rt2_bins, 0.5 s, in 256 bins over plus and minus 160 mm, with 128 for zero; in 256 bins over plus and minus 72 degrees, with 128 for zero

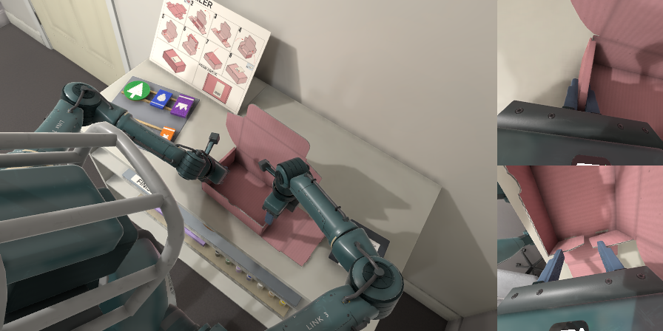R 481 -91 78, -1 0 -100, 100 0 -1, 63. L 511 135 26, 60 -1 -80, -1 -100 0, 9. Base. Camera 65 -217 968, 46 26 -85, 62 -78 9

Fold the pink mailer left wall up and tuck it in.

0 128 128 128 128 128 128 108 128 128 116 128 128 128 217 128 128 128
